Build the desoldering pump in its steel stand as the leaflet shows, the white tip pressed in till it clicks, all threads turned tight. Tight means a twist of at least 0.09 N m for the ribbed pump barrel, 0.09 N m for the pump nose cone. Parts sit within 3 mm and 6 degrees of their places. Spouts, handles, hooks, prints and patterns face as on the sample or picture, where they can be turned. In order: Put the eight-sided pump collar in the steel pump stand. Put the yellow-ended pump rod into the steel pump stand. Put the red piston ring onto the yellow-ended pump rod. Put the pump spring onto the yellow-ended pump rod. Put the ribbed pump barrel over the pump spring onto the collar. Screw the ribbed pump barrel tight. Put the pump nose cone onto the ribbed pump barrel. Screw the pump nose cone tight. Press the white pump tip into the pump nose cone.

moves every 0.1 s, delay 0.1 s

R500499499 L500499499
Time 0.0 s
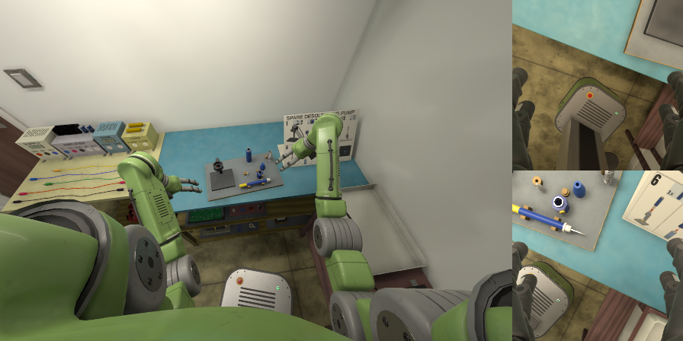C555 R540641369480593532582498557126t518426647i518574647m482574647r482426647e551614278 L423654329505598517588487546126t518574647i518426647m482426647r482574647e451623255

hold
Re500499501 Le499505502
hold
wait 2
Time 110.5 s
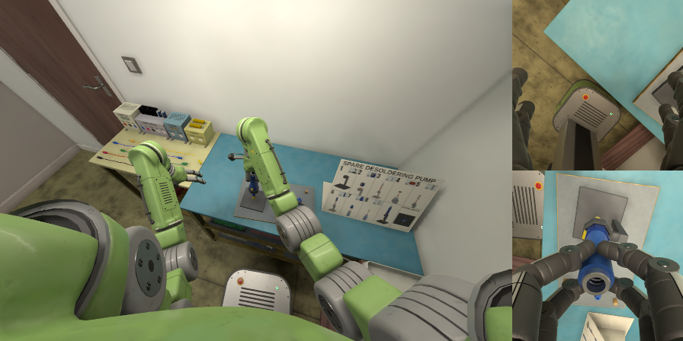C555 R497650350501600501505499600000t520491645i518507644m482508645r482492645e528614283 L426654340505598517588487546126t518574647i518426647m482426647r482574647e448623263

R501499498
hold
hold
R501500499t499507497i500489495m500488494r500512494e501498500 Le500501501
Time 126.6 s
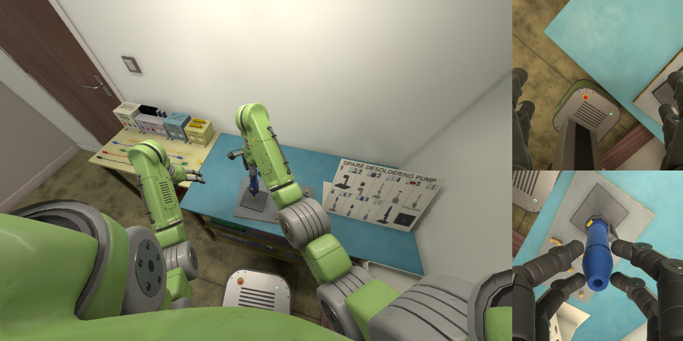C555 R497638350500600500452500588025t519480647i518521646m482520647r482480646e528600283 L426654340505598517588487546126t518574647i518426647m482426647r482574647e448624263

R501499499500447500500
R501499498500447500500
R501500498500447500500
R501500499500447500500
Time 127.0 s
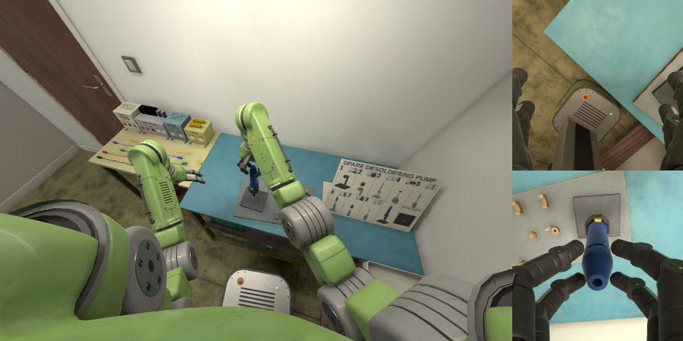C555 R497638350500600500404500526025t519480647i518521646m482520647r482480646e529596282 L426654340505598517588487546126t518574647i518426647m482426647r482574647e448624263

R501499499500447500500
R501498499500447500500e501487498 Le500501501
R501499498500447500500
R500499498500447500500e500498500
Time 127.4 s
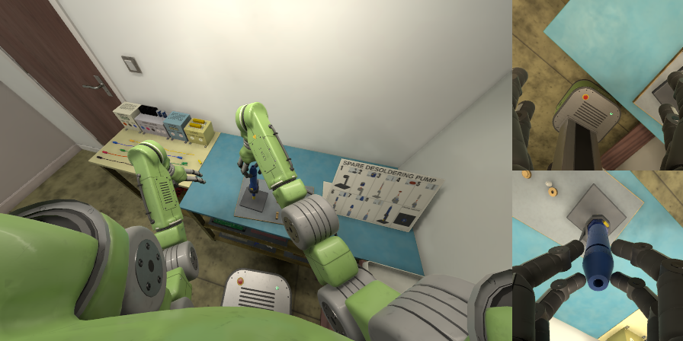C555 R497638350500600500414500448025t519480647i518521646m482520647r482480646e529591281 L426654340505598517588487546126t518574647i518426647m482426647r482574647e448624263

R500500498500447500500
R501499499500447500500e500500501
R501498499500447500500e500502501
R501500499500447500500
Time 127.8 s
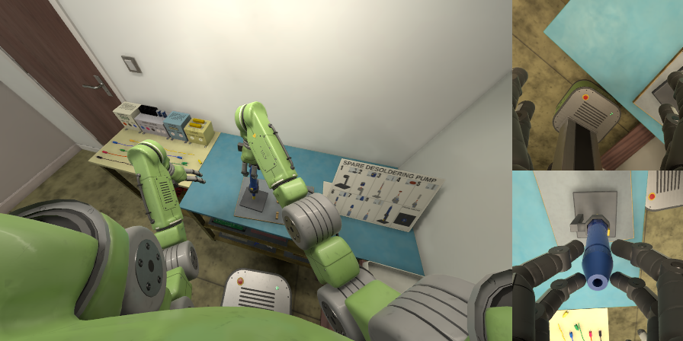C555 R497638350500600500478500402025t519480647i518521646m482520647r482480646e529590281 L426653340505598517588487546126t518574647i518426647m482426647r482574647e448624264

R501499499500446500500e500500500 Le500499501
R501499498500447501500e500504500 Le500498501
R501500498500447501500
R502500499500446500500
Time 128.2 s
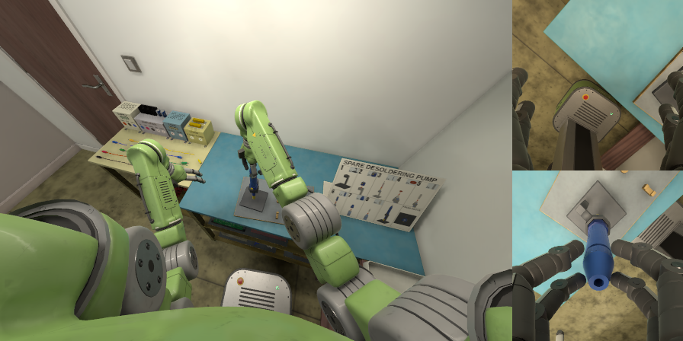C555 R497637350500600500555500417025t519480647i518521646m482520647r482480646e529590281 L426653340505598517588487546126t518574647i518426647m482426647r482574647e448623264

R501499499501446500500
R501499498501447500500
R501499498500447500500
R501499499500447500500t500505500i500495500m500494500r500505500
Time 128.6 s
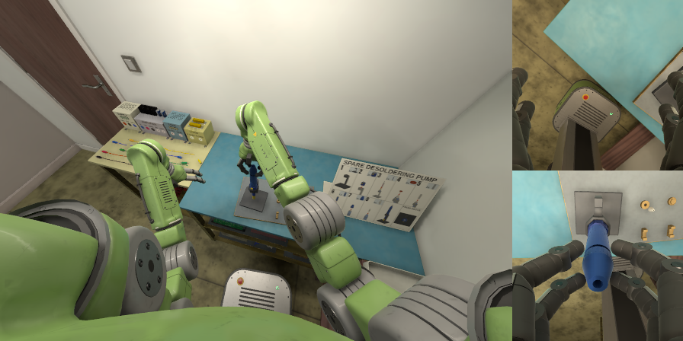C555 R497637350500600500598500483025t519480647i518521646m482520647r482480646e529586280 L426653340505598517588487546126t518574647i518426647m482426647r482574647e448623264

R501499499500447500500i500491500
R501499499500459500500t500505500i500496500
R501499499500480500500t500505500i500496500m500494500r500505500
Ri500497500r500505500
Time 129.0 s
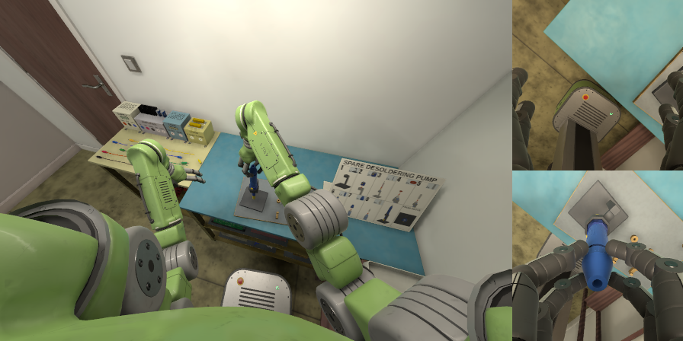C555 R497637350500600500585500553014t519485647i518515646m482515647r482484646e529584280 L426653340505598517588487546126t518574647i518426647m482426647r482574647e448623264

Rt500501500i500499500m500498499r500501500
Rt500504498i500494498m500493497r500506498
R501500498500504500500e500506501
R501500498500512500500m500494498
